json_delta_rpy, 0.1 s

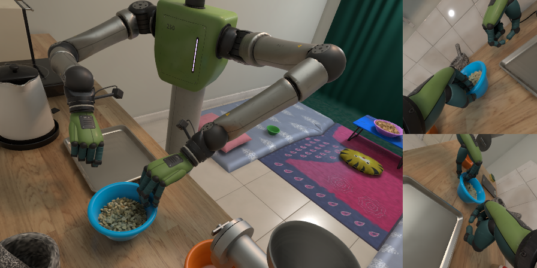R 610 40 984, 17 -3 -98, 47 88 5, 1, tips 17 35 106, 19 57 108, 6 45 64, -10 41 58, -21 41 53. L 606 227 974, 31 -15 -94, -83 43 -35, 4, tips 15 -35 124, 21 -54 125, 4 -54 125, -12 -62 121, -28 -52 109. Camera 1004 491 1496, -78 -30 -55, -45 88 16

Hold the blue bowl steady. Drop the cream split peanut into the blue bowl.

{"right": {"position": {"x": 8.6, "y": 20.2, "z": 5.8}, "rotation": {"roll": 0.9, "pitch": 0.4, "yaw": -0.4}, "grip": 0.00}, "left": {"grip": 0.00}}
